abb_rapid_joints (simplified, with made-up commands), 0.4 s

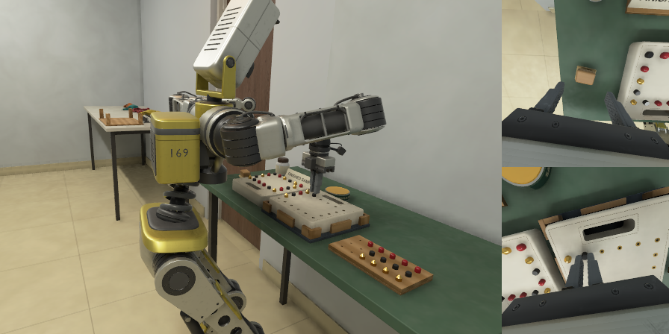R joints 103 9 -108 93 -77 74 -110, 405 24 72, -1 0 -100, 19 -98 0, 9. L joints 78 99 -75 119 93 -92 21, 303 436 108, 0 0 -100, 0 -100 0, 76. Torso joints 350. Base. Camera -188 -879 429, 35 90 -27, 93 -35 5
T_ROB_R: MoveAbsJ [103.2,8.6,-107.6,93.1,-77.0,74.2,-110.1], v10, fine, tool0;
T_ROB_R: g_MoveTo 9.4;
T_ROB_L: MoveAbsJ [78.4,98.6,-74.7,119.2,93.2,-92.4,20.8], v10, fine, tool0;
T_ROB_L: g_MoveTo 75.8;
Set_torso [349.5];
Set_base [0.0,0.0,0.0];

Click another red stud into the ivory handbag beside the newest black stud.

T_ROB_R: MoveAbsJ [106.3,18.2,-108.4,100.3,-76.3,74.5,-113.2], v150, fine, tool0;
T_ROB_R: g_MoveTo 23.0;
T_ROB_L: MoveAbsJ [78.3,98.6,-74.8,119.2,93.1,-92.2,20.9], v10, fine, tool0;
Set_torso [351.4];
